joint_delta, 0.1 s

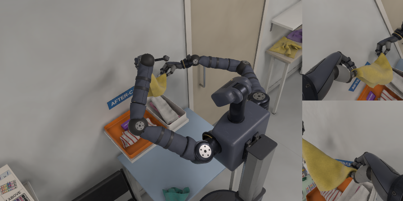R joints 84 42 -73 90 109 -28 35, 630 -26 598, -6 88 -48, 94 21 28, 0, tips 16 41 123, 21 57 125, 4 55 124, -13 52 121, -27 54 110. L joints 126 36 -78 82 91 -81 23, 572 134 783, 24 -2 -97, -87 45 -23, 0, tips 18 -41 122, 21 -58 125, 5 -56 125, -12 -53 122, -27 -55 109. Torso joints 881. Base. Camera -460 776 1763, 60 -37 -71, -63 -77 -13

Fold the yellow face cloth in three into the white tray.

R569506452500484469511500t500506498i500495499m500499499r500501500l500501500 L497510499499518508458499t499495498i499504499m500501500r500500500l500500500 T501 B500500500
